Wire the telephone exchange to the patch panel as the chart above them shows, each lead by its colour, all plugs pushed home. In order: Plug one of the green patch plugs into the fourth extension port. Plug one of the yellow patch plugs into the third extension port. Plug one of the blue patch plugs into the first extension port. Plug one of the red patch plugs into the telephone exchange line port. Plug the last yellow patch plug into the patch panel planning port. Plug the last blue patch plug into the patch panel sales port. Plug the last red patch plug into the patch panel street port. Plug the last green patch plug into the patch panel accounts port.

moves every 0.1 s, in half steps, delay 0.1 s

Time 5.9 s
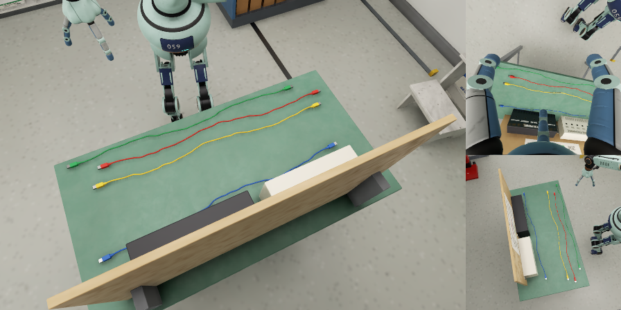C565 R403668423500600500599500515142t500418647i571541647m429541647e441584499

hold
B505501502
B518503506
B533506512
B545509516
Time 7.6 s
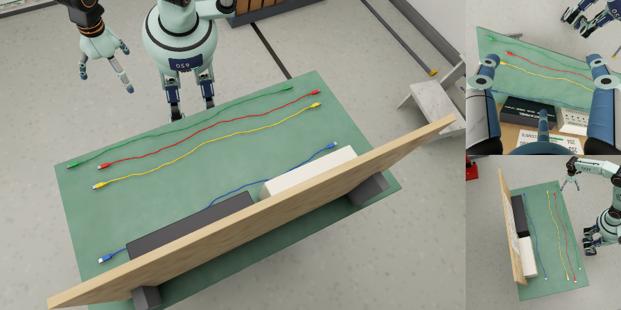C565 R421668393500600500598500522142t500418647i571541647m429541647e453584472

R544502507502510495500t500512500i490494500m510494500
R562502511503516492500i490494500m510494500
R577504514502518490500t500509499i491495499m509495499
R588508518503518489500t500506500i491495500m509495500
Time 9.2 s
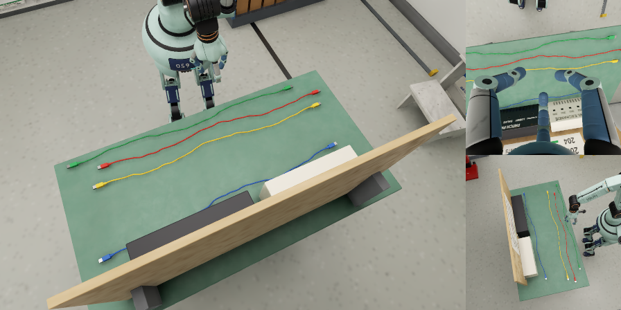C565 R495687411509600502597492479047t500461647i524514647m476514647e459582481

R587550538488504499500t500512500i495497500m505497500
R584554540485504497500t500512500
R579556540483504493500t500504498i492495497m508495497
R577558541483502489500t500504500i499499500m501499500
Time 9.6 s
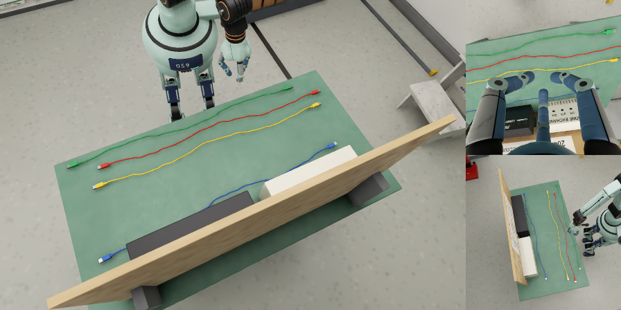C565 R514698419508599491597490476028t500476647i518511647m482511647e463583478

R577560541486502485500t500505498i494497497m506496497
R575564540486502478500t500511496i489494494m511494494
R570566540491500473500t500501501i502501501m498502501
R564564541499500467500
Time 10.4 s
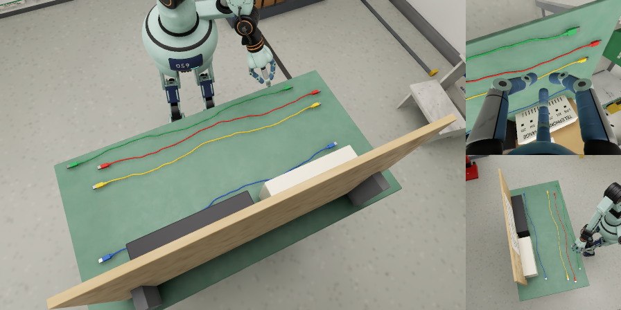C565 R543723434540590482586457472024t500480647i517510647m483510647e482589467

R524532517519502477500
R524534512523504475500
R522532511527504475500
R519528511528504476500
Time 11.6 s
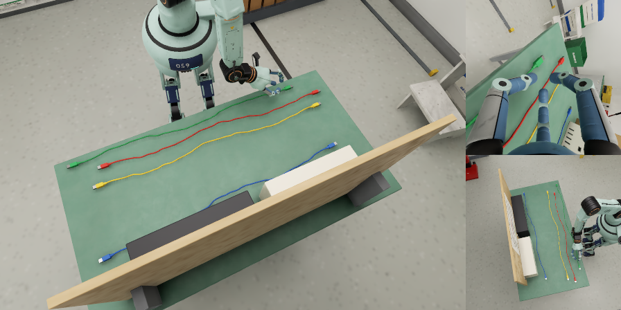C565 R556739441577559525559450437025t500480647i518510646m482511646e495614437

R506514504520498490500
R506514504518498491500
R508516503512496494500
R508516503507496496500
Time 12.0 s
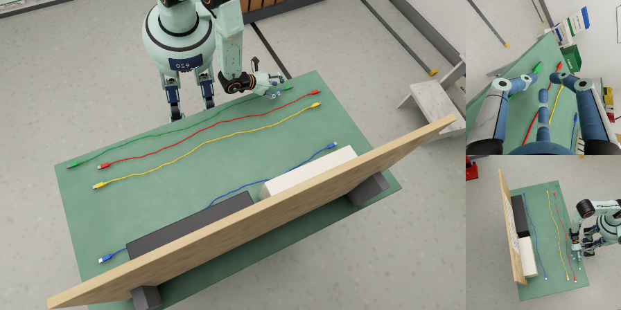C565 R557741442580549534557455431025t500480647i518510646m482511646e497623430

R505510502
R501504502502500499500
hold
R500500500
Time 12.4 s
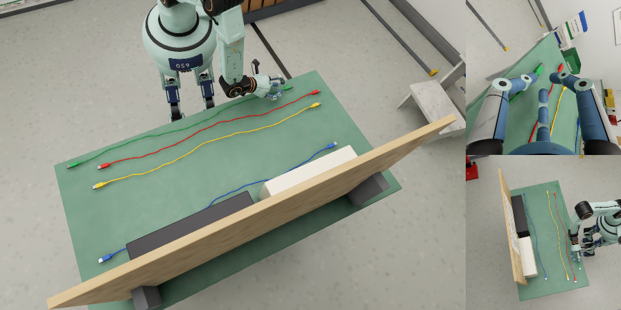C565 R558743443580547536557456430025t500480647i518510646m482511646e498627428

R503500501
R512504505
R522510511
R528514515
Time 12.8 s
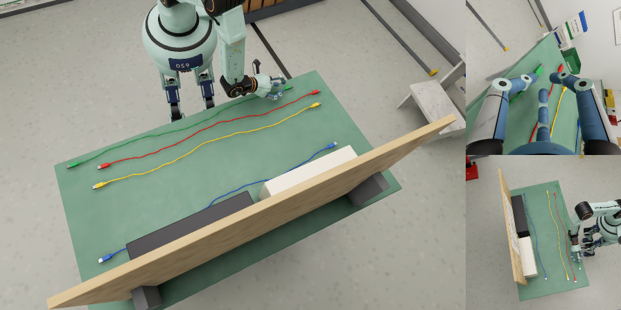C565 R560744443580547536557456430025t500480647i518510646m482511646e499628428

R528516515
R527516513499500498500
R522516511
R515516508
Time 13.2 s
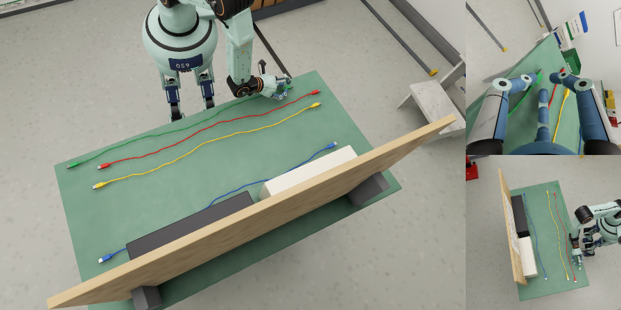C565 R566747446581547536557456431025t500480647i518510646m482511646e504631430

R509516504
R506514504
R505510502
hold
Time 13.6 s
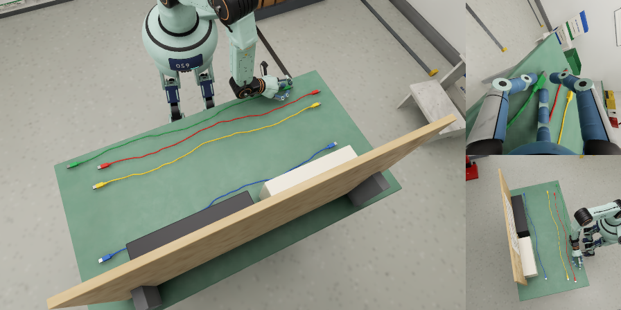C565 R568750447581547536557455431024t500480647i518510646m483511646e507635430

hold
Rt500504500i496498500m502497500
hold
Rt500505500i496498500m502497500
Rt500505500i496498500m502497501
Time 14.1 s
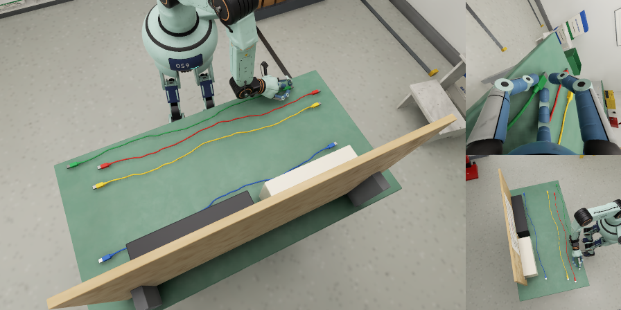C565 R568751447581547536557455431018t500484646i515509647m486510646e508635430

Rt500499500i496498500m498499501
Rt500499500i496498500m498499500
Ri496497500
Ri496497500
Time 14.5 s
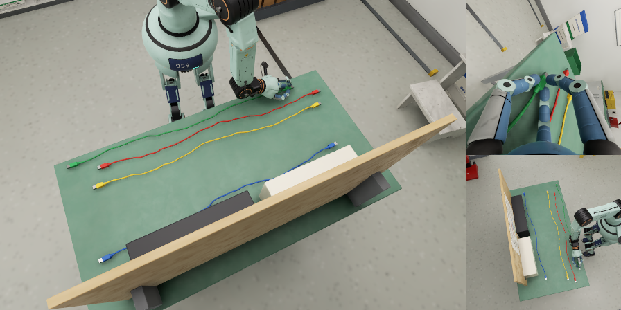C565 R568751447581547536557455431014t500485647i511507647m486510647e508635430

Ri495497500
Ri495497500
Rt500502499i498499498m501497499
Rt500505497i495498496m505495497
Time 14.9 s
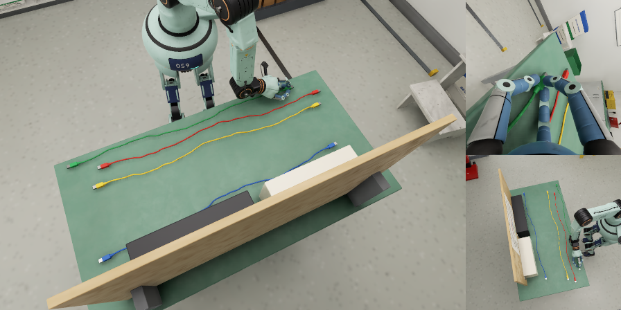C565 R568751447581547536557455431010t500485647i506503647m486510646e508635430

Rt500506497i495498496m506494497
R500496500t500504498i497499498m504495498
R500490500i499499500m502496499
R500482500
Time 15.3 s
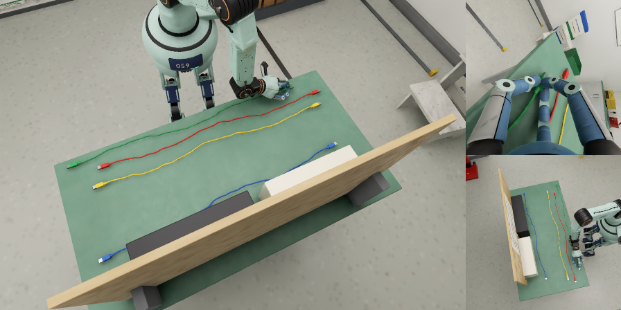C565 R568751447581547536557455431007t500486646i504502644m487510646e507635430

R501478502t500503499m503496498
R499476503i499499499
R500478500500498500500
hold
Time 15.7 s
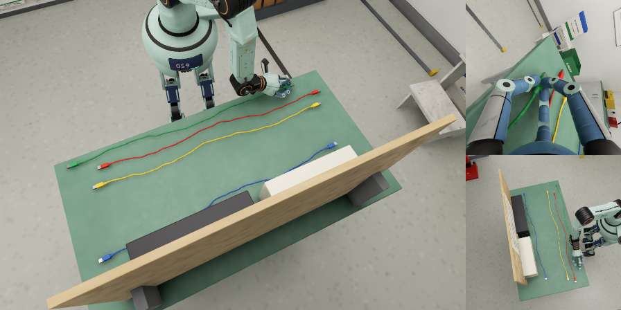C565 R568746448581547536557455431007t500486646i504502645m487509646e506630431

R500496500
hold
R500500500
R499498498t500505498i498499498m505496497
R501480497500502500500t500508497i494496496m509493495
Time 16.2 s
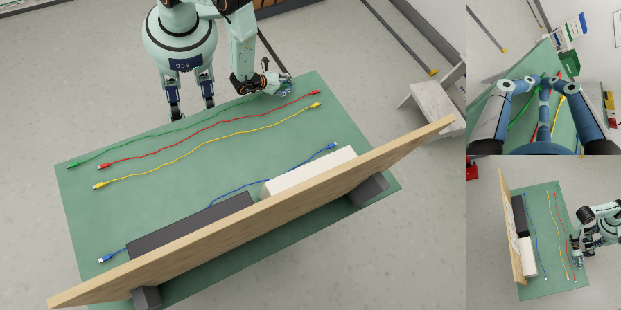C565 R568744448580547537557455431007t500486646i504502645m487509646e506629432

R502462495t500511495i491494494m512492493
R505450479500506500500m512491493
R508444460500514500500
R514446439500522500500i492495495
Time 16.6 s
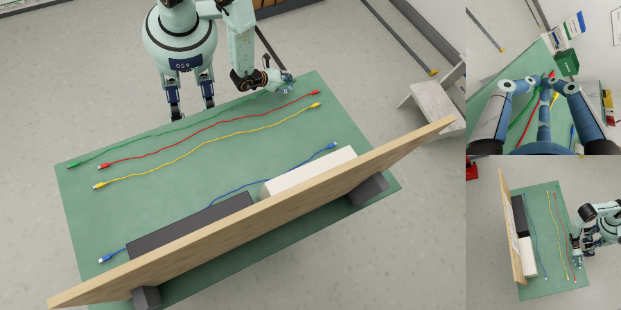C565 R569737445581547535555455430005t500487646i503501644m488509645e503623434

R519452423500526500500
R520456416499528498500
R520454413499530498500
R521454415500530500500t500512494i490495493m513489492
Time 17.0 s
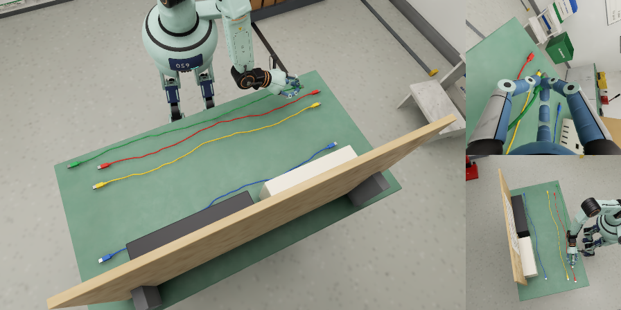C565 R572726429587547519541455421005t500487646i503501644m488509645e497615437

R520456416498530501500t500511494i491495494m512490492
R519456414497530499500t500513494i489494493m514489491
R516458413499532498500t500514492i488493491m516488489
R511464411499534498500t500515492i487493490m517487488
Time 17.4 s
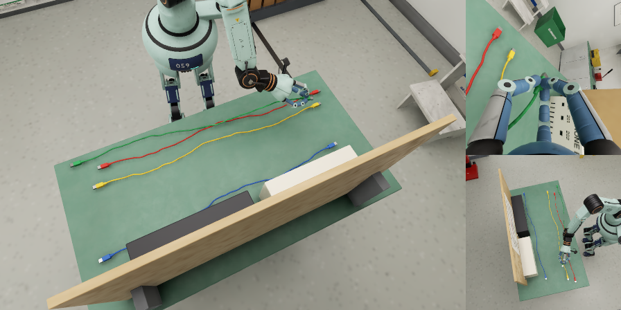C565 R576716409589546499523455414004t500487646i502501644m488509645e493610440

R506470416498536501500
R498480422498536501500
R494486427497536499500
R486498433497536499500
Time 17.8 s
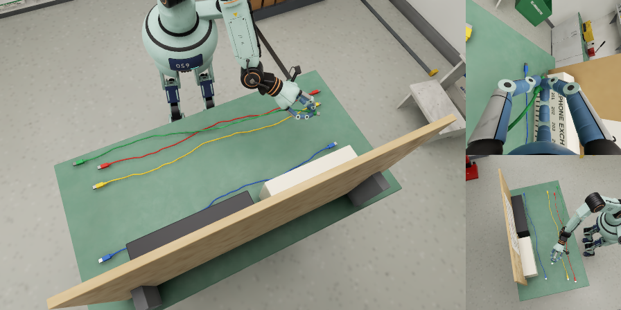C565 R577709389585546476499454411004t500487646i502501644m489509645e492608442

R480506439500536500500
R472516445500536500500
R465524453497536499500
R458534458497538499500
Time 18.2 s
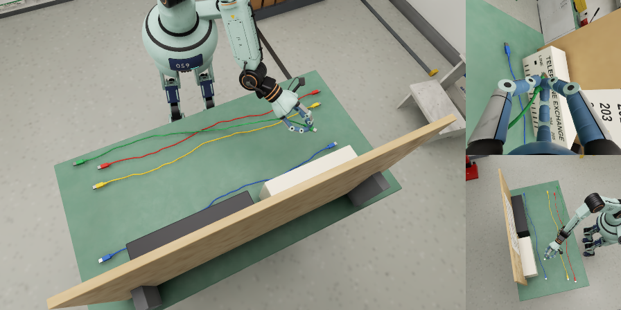C565 R572710375577545454476454414004t500487646i502501644m489509645e492609441

R452544464498538501500
R448550468498536501500
R444554470498536501500
R445552472498536501500i488493491m516486488
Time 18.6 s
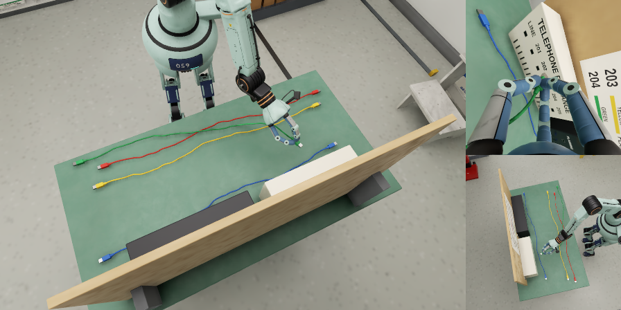C565 R561718366562544435454454424004t500487646i502501644m489509645e495613438

R448550473498534501500
R455546474498530501500
R466540473500526500500
R483530466501518502500
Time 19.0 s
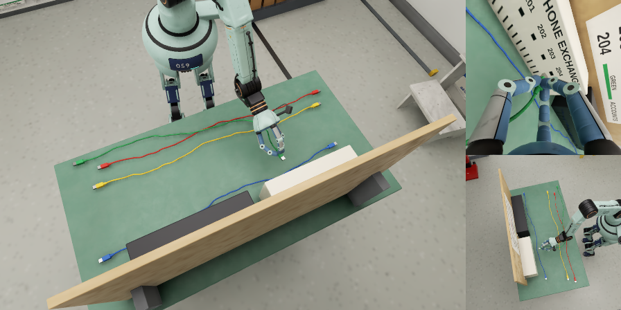C565 R549728360544544422437454438004t500487646i502501644m489509645e499621433

R496520462499512503500
R504512469t500513493i491495494m513487491
R509506478500502500500t500510495i494497496m510489493
R505502488
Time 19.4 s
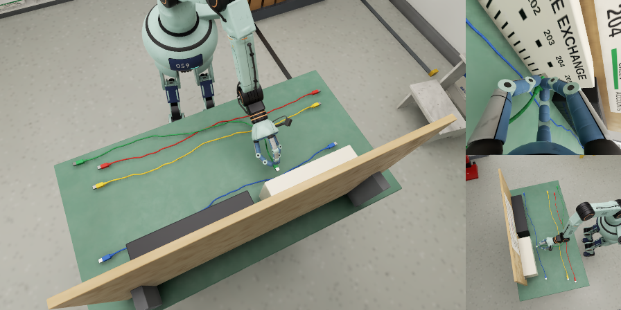C565 R547733352536544418431453445004t500487646i502501644m489509645e501626430

hold
hold
R505500493499500498500
R511500486500498496500
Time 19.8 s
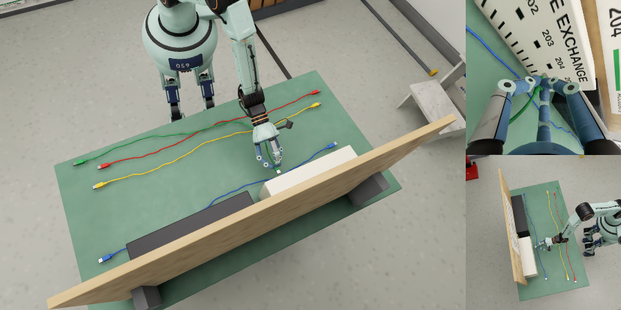C565 R548734351536544418431453445004t500487646i502501644m488509645e501627430

R511500486
R509500486501498497500
R507498487
R505500488
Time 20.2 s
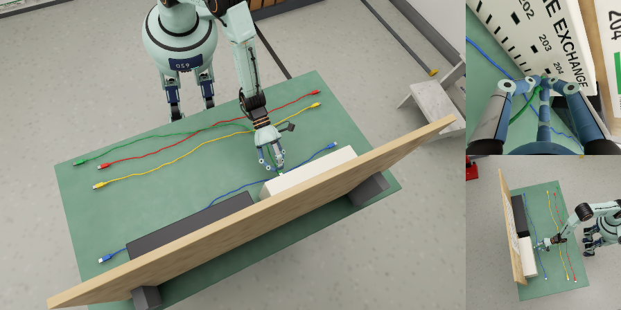C565 R550733347538543418430455444004t500487646i502501644m488509645e501629429

R505500488
R503500489
R504500491
R504500491
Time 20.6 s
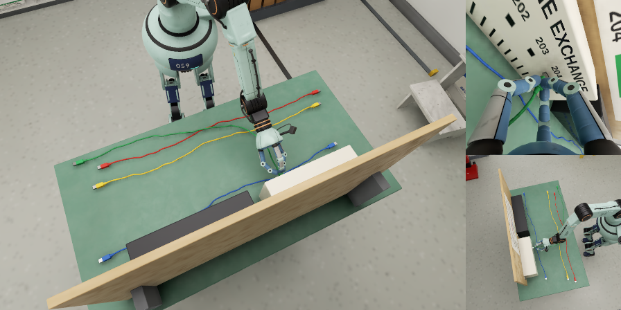C565 R551734345538543418430455444004t500487646i502501644m488509645e501630428

Rt499512494i494496496m511488492
Rt499513493i492495495m513487491
R503500496t499515492i490494494m515486489
Rt499516491i489494493m516485488
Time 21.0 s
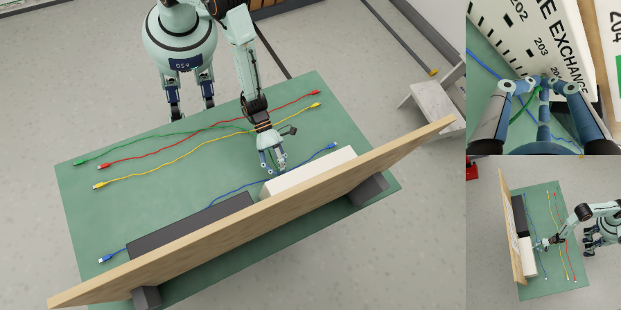C565 R551733344538543418430455444004t500487646i502501644m488509645e501630428

Rt499518489i486492490m519484485
R506502490t499521487i484490487m522482482
R509502482t499521487i483490486m523482482
R509504482t499521487
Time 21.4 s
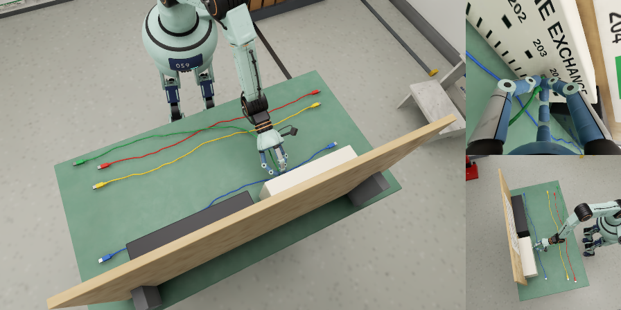C565 R552733343538543418430455444003t500487645i502501643m488508645e501630428

R511506481t499521487i484490487m523482482
R509506482
hold
R504504494t500520488i480489483m524485483
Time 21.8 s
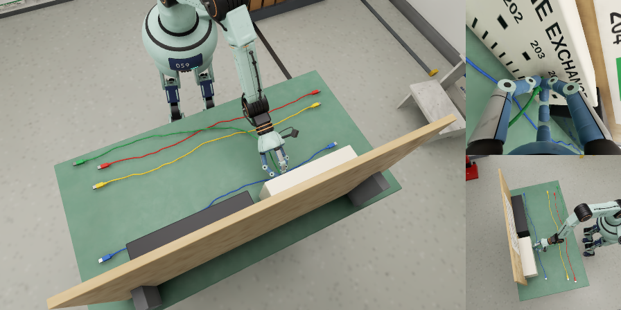C565 R552733342538543418430455444003t500488645i501501643m488508645e501631427

R500502500
R499502503
hold
Rt500518490i482490485m521485485
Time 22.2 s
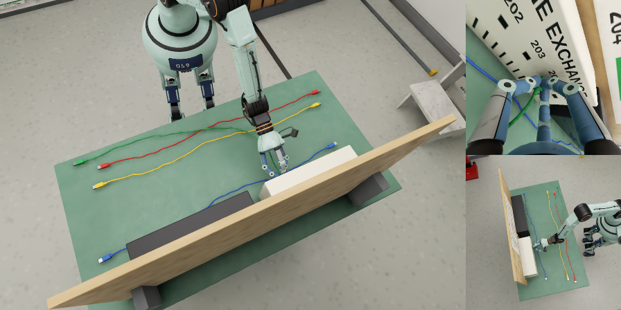C565 R552733342538543418430455444003t500488645i502501643m489509645e501631427

R499502503500500500500t500515491i484491487m518486487
Rt500513493i487492490m516487490
Rt500515492i485491488m517486488
Rt500512494i488493491m514489491
R500500500t500504498i496497497m505496497
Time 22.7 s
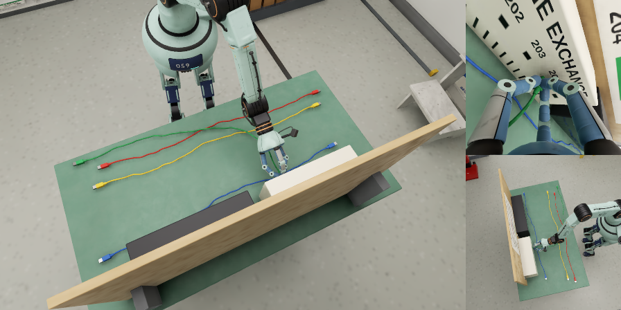C565 R552733342539543418430455444004t500487646i502501644m488509645e501631427

Rt500499500i501501500m499500500
Rt500497500i503502500m497501500
Rt500496500i504502500m497502500
hold
Rt500499499
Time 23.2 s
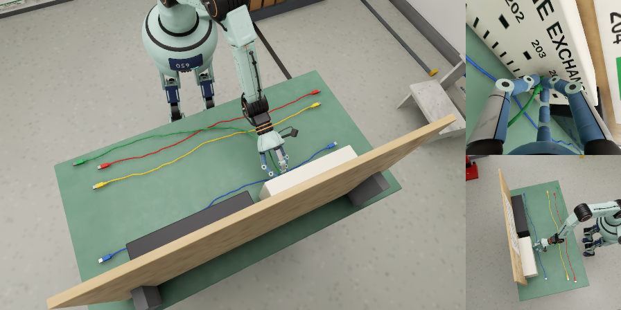C565 R552733342538543418430455444010t500484646i504503644m486511646e501631427

Rt500499500i508505502m500499500
R499498503i509505502m500498500
R495484512t500499501i508505502m499498501
R491470522t500497501i506504501m498500501
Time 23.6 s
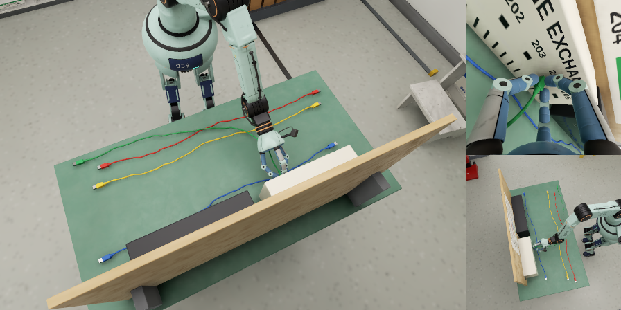C565 R552733342538543418430455444017t500482646i511506645m485511646e501631427

R493466535500492500500
R501472545500484500500m499500500
R510486551500474500500i502501501m499500500
R519500553501468502500
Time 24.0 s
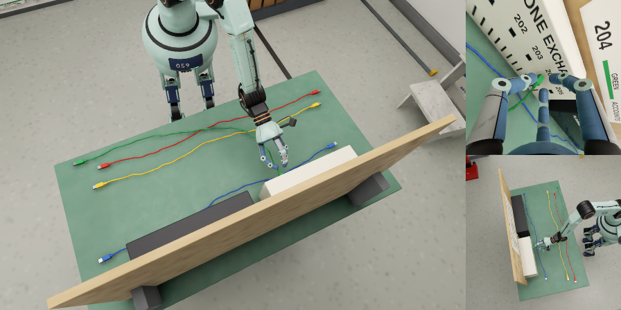C565 R551727350543543421434455440024t500480647i517510646m483510647e498623431

R521506554501466502500
R521506554501464502500
R522506556500462500500
R524506555500462500500
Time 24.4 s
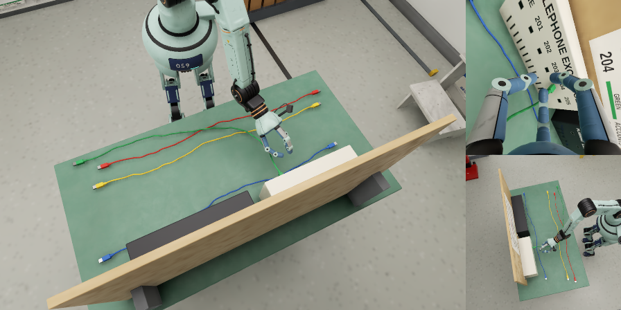C565 R556727362561544434451455425025t500479647i518511647m482510647e496620432

R523508553501464502500
R523506553501464502500
R523506553500464500500
R524508555500462500500
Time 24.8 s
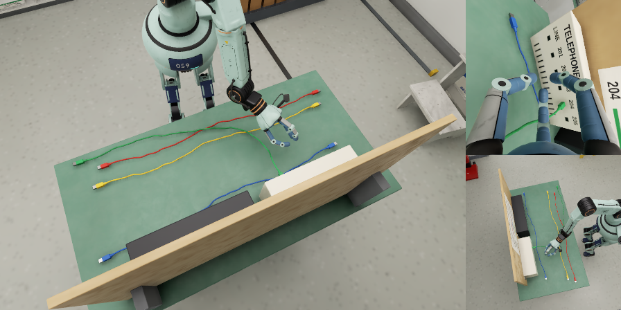C565 R562728375576544452473454415025t500479647i518511647m482510647e494620431

R524508555503462501500
R523508553503464501500
R523508553501464502500
R525508552501464502500
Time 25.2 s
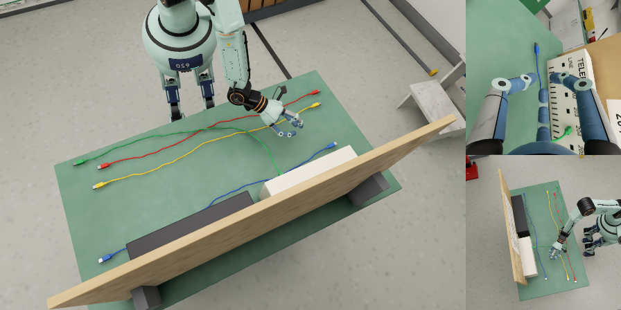C565 R568730387586545474497455411025t500479647i518511647m482510647e494621430

R526510554500462500500
R526510554500462500500
R524510555501464502500
R523508553501464502500
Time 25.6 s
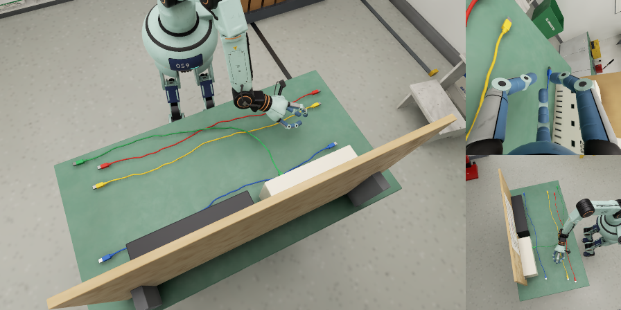C565 R574732400589546499522455414025t500479647i518511647m482510647e496624429

R524508551501466502500
R523510549501466502500
R524514546500470500500
R526520541500474500500
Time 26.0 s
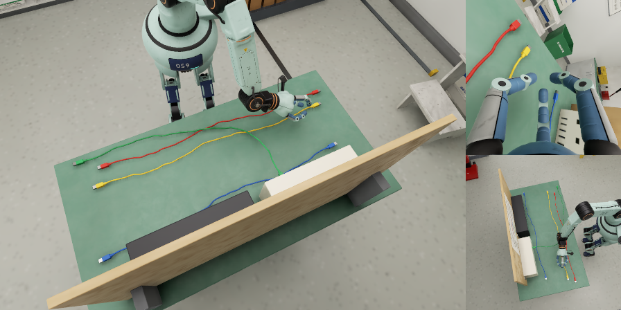C565 R579734412585547522544455422025t500479647i518511647m482510647e500627429

R525528532500482500500
R524534524502488499500
R518532518
R514524509500498500500
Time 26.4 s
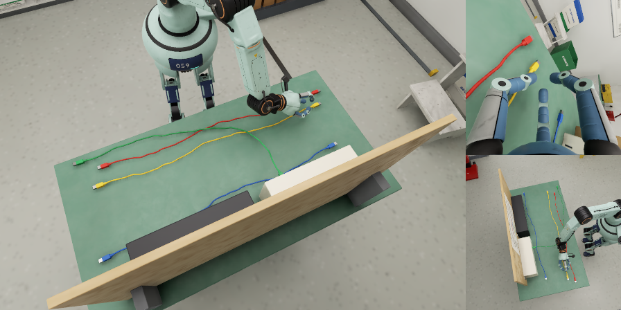C565 R585740419581547534555456429025t500479647i518511647m482510647e505634429

R506512504
hold
hold
hold
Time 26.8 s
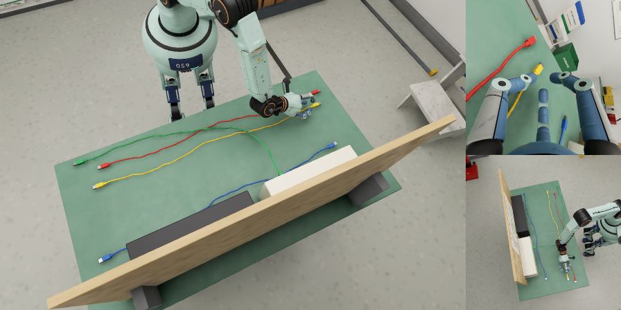C565 R587743421581547535556456430025t500479647i518511647m482510647e507637428

R512504505498500505500
R523510513497500508500
R529512517496500509500
R529512517496500509500
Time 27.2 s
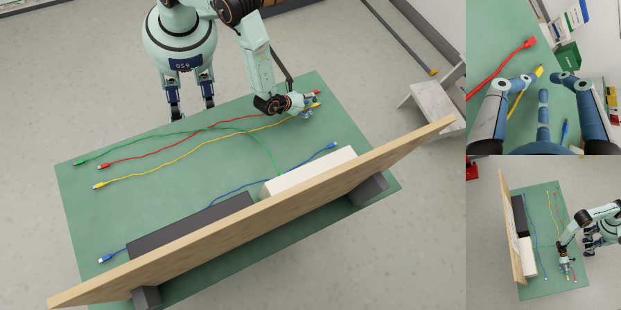C565 R590745423579550534558457430025t500479647i518511647m482510647e509637430

R523514515495498507500
R517516511496498506500
R515516508
R512514505
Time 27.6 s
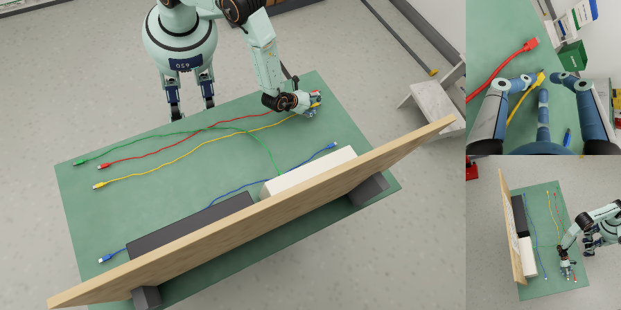C565 R595748425576556534561458432025t500479647i518511647m482510647e513638433

R506512504
R504510503
hold
hold
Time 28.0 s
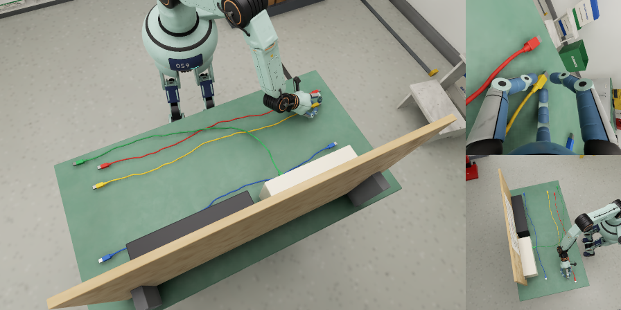C565 R596750426576556534561458432024t500481646i518511647m483511646e515640433

Rt500504501i495497500m504497500
hold
Rt500504500m504497500
Rt500503500i495497500m504497500
Rt500500499i495497500m500499500
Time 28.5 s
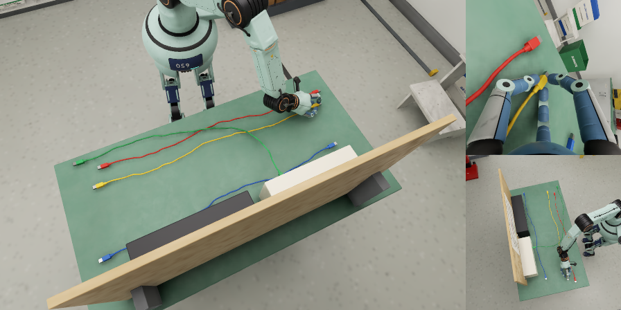C565 R596750426576556534561458432016t500484647i514508647m486509647e515640433

Ri495497500
Ri495497499m499500499
Ri495497499
Ri498499499m502498499
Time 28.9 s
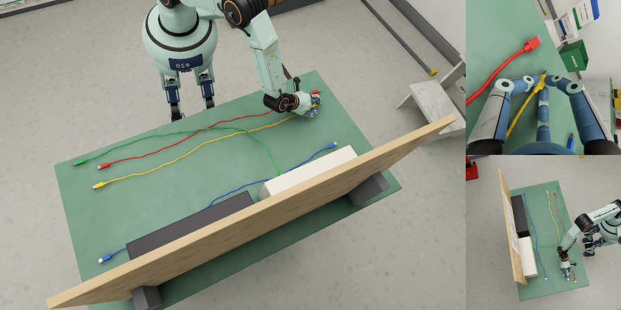C565 R596750426576556534561458432012t500484646i508505647m486509647e515640433

Rt500504499i495497497m507495497
Rt500505498i495497496m508495496
R500496500m507495497
R500490500t500503499i499499500m503497499
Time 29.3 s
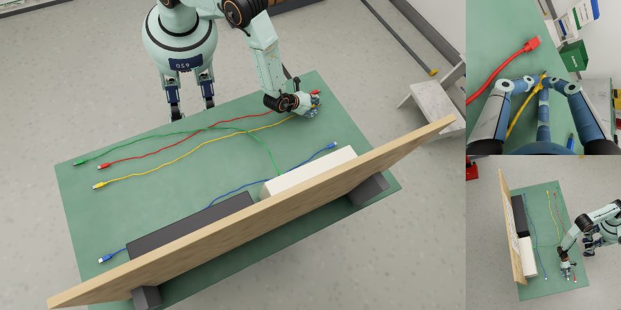C565 R596751426576556534561458432007t500485646i504503645m488508646e515640433

R500482500
R500478500m503496498
R500476500499500503500
R500478500
